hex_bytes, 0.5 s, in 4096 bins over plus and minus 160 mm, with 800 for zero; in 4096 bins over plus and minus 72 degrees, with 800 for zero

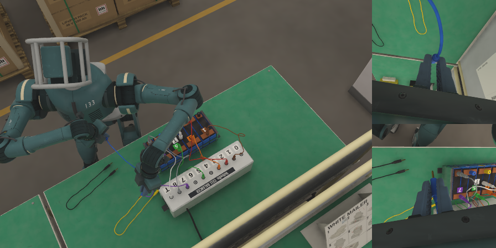R -401 1311 636, 17 94 30, 67 -33 67, 10. L -215 1281 388, -27 92 -29, 55 -10 -83, 10. Base. Camera 1617, -4 88 47, 100 4 0

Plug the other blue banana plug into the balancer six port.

7F98647928047CD75CFDD8258B17D57B289C702FF7800800800
